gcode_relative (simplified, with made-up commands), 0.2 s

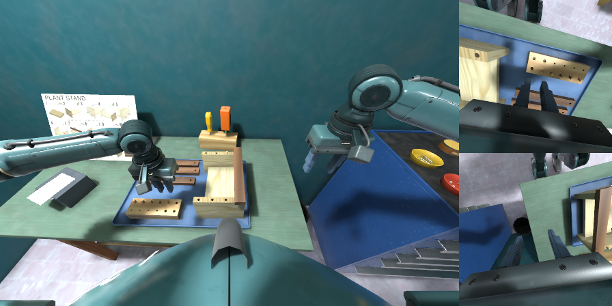R 368 -236 246, 0 1 -100, 2 100 1, 50. L 375 203 136, 0 -1 -100, 3 100 -1, 20. Base. Head 0 45. Camera 110 0 559, 71 0 -71, 0 -100 0

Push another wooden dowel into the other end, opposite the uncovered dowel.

T2 G91 G1 X-1.2 Y11.2 Z-33.0 A-0.2 B-0.2 C0.0 S20.0
